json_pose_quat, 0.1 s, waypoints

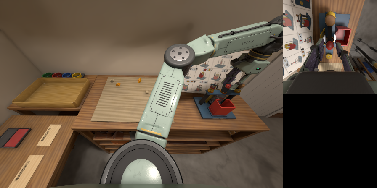R 605 -471 997, 0 0 -100, -100 -3 0, 37. Base. Head 0 49. Camera 234 0 1336, 66 0 -75, 0 -100 0
{"arm": {"position": [0.605, -0.471, 0.997], "rotation": [0.002, 0.716, -0.698, -0.002], "gripper": 0.037}, "base": [0.000, 0.000, 0.000], "head": [0.002, 0.848]}

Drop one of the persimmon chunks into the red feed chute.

{"arm": {"position": [0.606, -0.469, 1.007], "rotation": [0.002, 0.714, -0.700, 0.001]}, "base": [-0.001, 0.000, 0.000]}
